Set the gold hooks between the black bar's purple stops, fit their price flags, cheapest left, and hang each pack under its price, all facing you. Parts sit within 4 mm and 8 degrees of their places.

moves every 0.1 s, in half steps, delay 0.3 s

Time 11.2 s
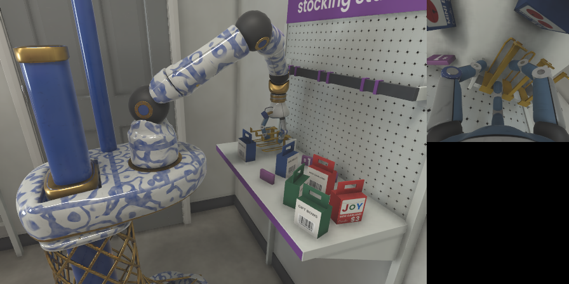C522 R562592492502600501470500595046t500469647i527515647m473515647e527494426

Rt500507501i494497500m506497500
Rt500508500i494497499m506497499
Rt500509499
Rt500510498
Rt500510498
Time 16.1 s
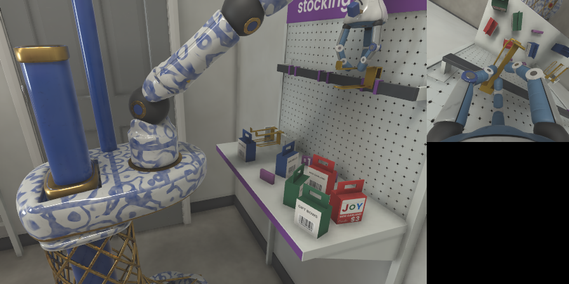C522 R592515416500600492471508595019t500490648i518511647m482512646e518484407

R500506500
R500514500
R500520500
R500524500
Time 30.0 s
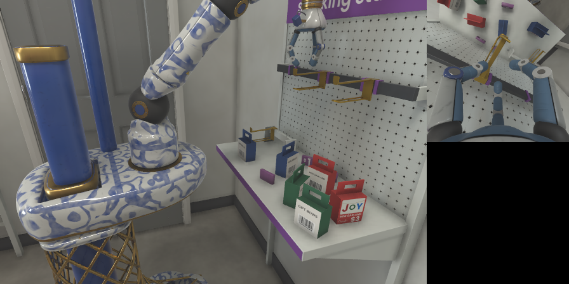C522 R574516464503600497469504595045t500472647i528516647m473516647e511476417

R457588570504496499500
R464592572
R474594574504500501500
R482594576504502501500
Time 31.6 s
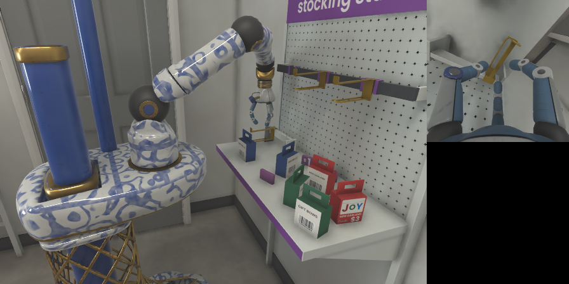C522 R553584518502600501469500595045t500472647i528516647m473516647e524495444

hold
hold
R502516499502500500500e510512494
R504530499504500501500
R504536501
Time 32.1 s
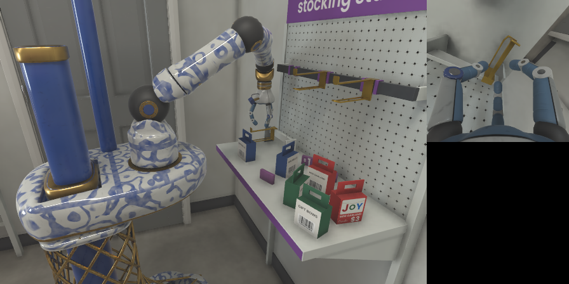C522 R553584519503600502470499595045t500472647i528516647m473516647e525496445

R500532500
R500520500
hold
hold
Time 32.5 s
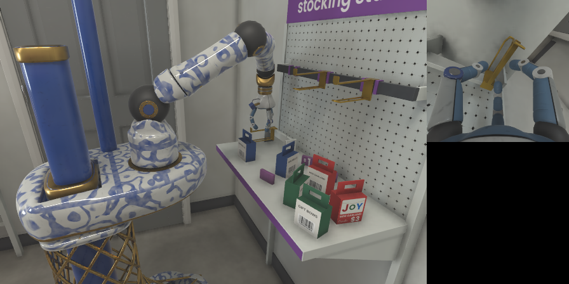C522 R553590519502600503470498595045t500472647i528516647m473516647e527499444

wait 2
Rt500507501i494497500m505497501
hold
Rt500507501i494497500m506496500
Rt500509500i494496500m506496499
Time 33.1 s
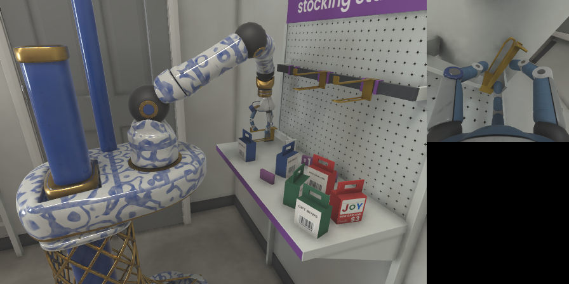C522 R553592519502600503470497595045t500472647i528516647m473516647e527500445

Rt500510499m505497499
Rt500511497
Rt500512496
Rt500512495i499499499
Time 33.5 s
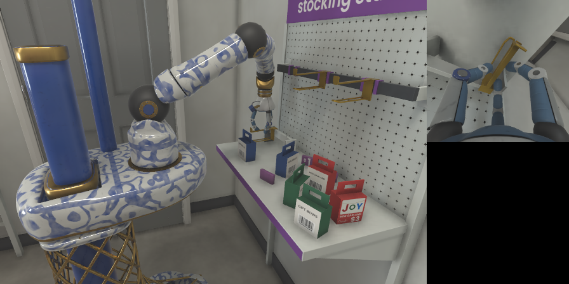C522 R553592519502600503470497595027t500483648i520512647m479512647e527500445

Rt500511496i498498498m502497499
Ri498496497m502495498
Ri497493497m503491497
Ri497490497m503489497
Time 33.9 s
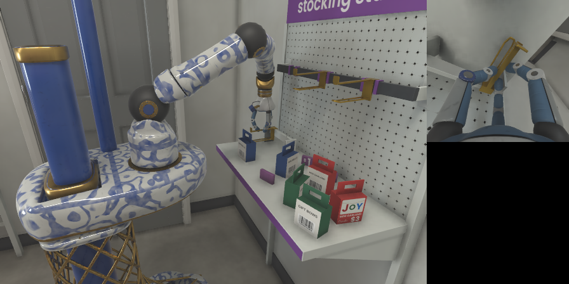C522 R553592519502600503470497595020t500491646i519513647m481513647e527500444

R500496500i497489498m504489497
R500480500
R500464500
R500454498
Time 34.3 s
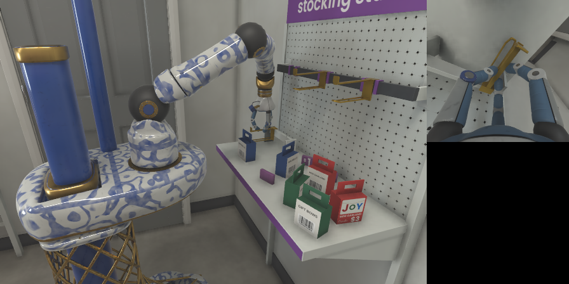C522 R553592519503600503470498595019t500491647i518512646m481512647e527500444

R501454496
R499458494
R498458491500502500500
R498448489
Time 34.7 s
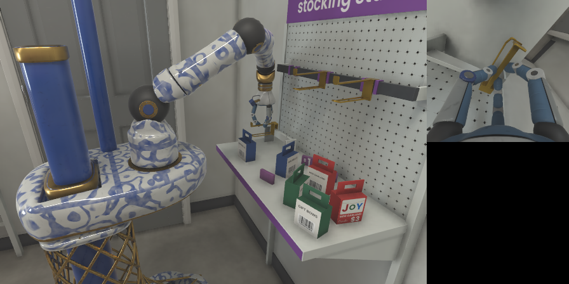C522 R553585518503600503470497595019t500490647i518511647m482511647e525497444

R498432483498502500500e486474482
R498410475
R500392467500500502500
R499382463
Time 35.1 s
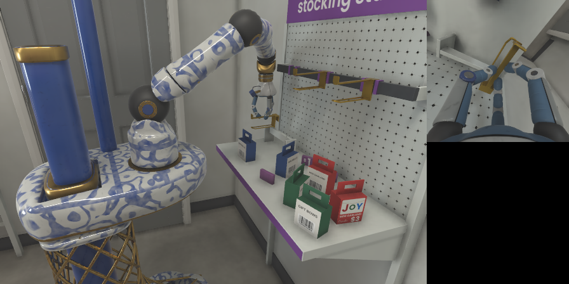C522 R553574517503600503471498596019t500490647i518511647m482511647e523492441

R499380461499498504500
R499382461e473468477
R499382461e476474482
R503382462497500503500e478478491
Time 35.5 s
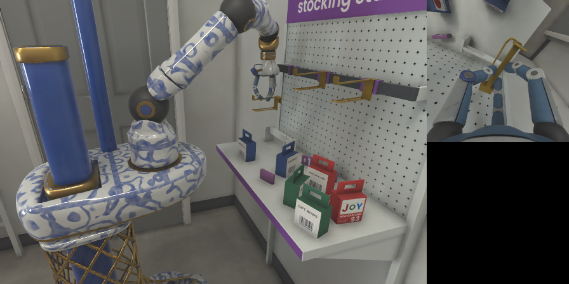C522 R553552510502600503471497596019t500490647i518510647m482511647e517483435

R506388465e481484502
R512410474500498502500
R515438481
R513468491
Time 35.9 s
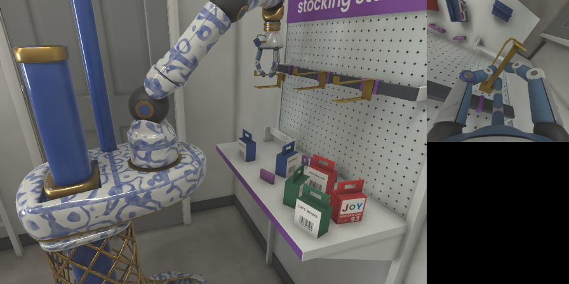C522 R553527501500600503470498595019t500490647i518510647m482511647e511477431

hold
hold
hold
R519496509492502498500
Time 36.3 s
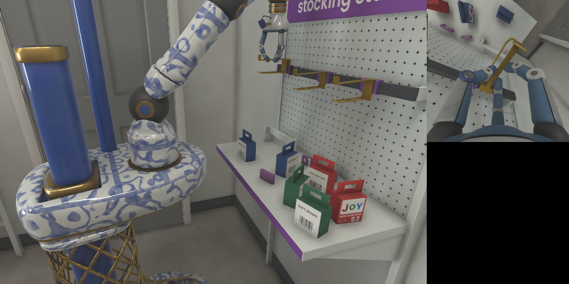C522 R556516498500600503469497595019t500490647i518510647m482511647e510476433

R535492517489502495500
R539498520491500496500
R530500511
R521500505
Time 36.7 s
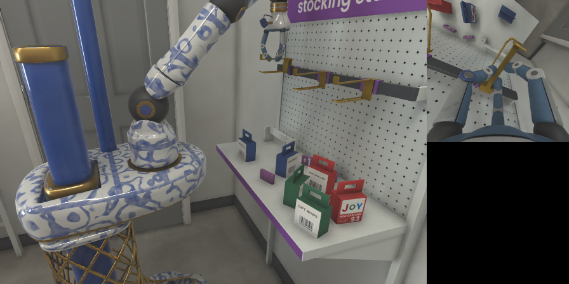C522 R558515499501600500470501595019t500490647i518510647m482511647e511477435

R516502504
hold
R502500500
hold
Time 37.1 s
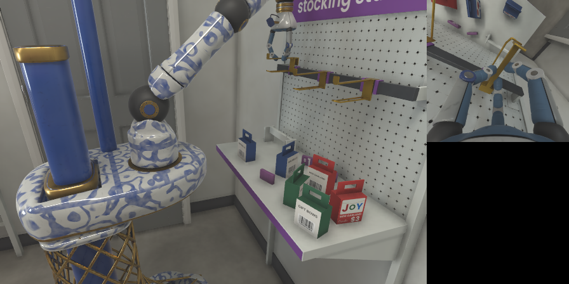C522 R564515501502600497470503595019t500490647i518510647m482511647e514483445

hold
R500504500
R500510498
R500518498
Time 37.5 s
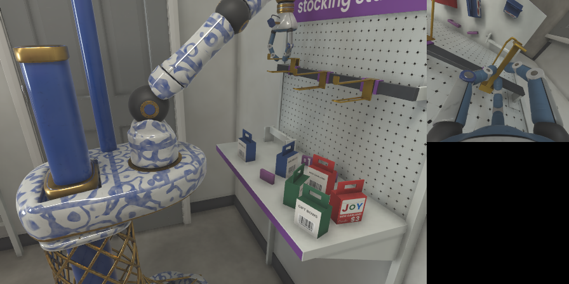C522 R565515502502600497470504595019t500490647i518510647m482511647e514483446

R500524500
R500528502
R500528502
R500518500
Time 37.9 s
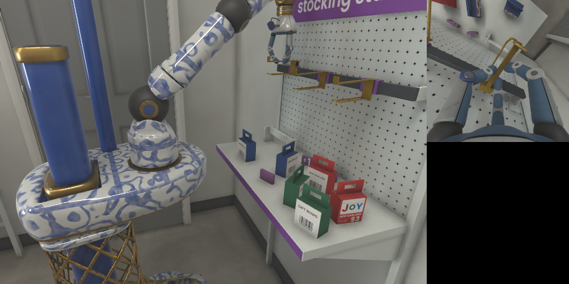C522 R564518501502600497470504595019t500490647i518510647m482511647e514483444

hold
hold
R500500500t500496499i505503500m495503500
Rt500495499i504502499m496503499
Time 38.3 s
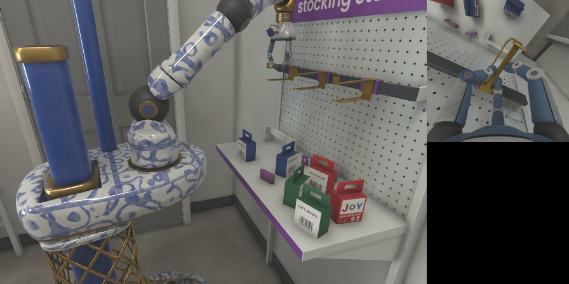C522 R564523502502600497470504595019t500490647i518510647m482511647e515482442

Rt500495499i504502499m496502499
Rt500495499i505503500m495502499
Rt500494499i506504501m493504501
Rt500492500m494503501
Rt500490501
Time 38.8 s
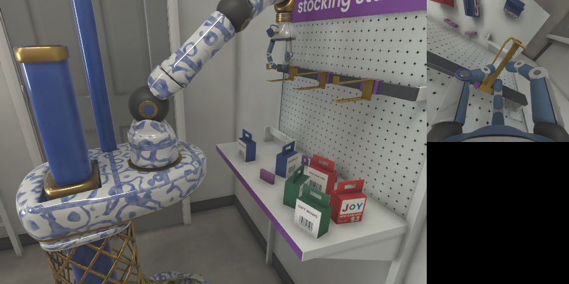C522 R564523502502600497470504595027t500485646i522512646m479513646e515482442

hold
hold
hold
hold
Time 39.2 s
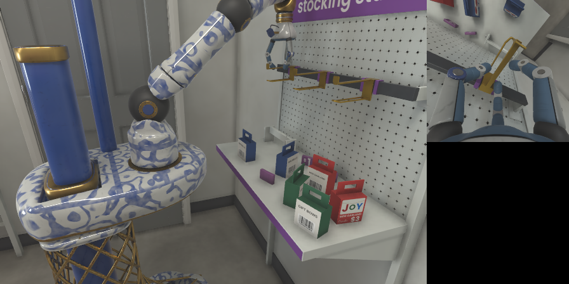C522 R564523502502600497470504595042t500476646i527516647m473516646e515482442

R500482498
R501464494500502500500
R504464474500512498500
R506478450501526494500
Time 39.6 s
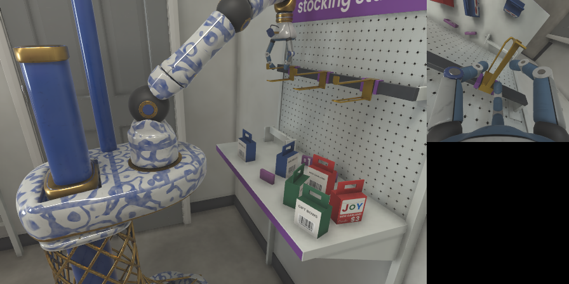C522 R564523502502600497470504595045t500472647i528516647m472516646e515482442

R507498421502542490500e476460418
R504520406503554486500e462450402
R495552410504564484500e440444407
R486582421504568482500e429446429
